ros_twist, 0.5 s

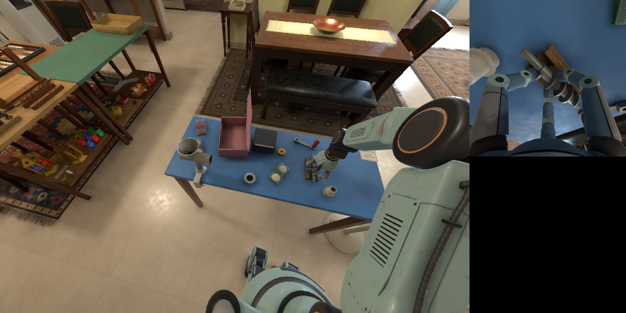R 505 17 815, 0 0 -100, 84 54 0, 24, tips 0 -26 146, 17 10 145, -12 9 146. Base. Camera 35 238 1509, 47 22 -85, 41 -91 0

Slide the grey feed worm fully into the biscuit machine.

twist: {linear: {x: -0.013, y: 0.018, z: 0.112}, angular: {x: 0.01, y: -0.07, z: 0.12}}
gripper: {position: 0.033}
thumb: {thumb_x: 0.000, thumb_y: -0.002, thumb_z: 0.002}
index: {index_x: 0.000, index_y: 0.000, index_z: 0.000}
middle: {middle_x: -0.001, middle_y: -0.004, middle_z: -0.001}
cmd_vel: {linear: {x: 0.000, y: 0.000}, angular: {z: 0.000}}
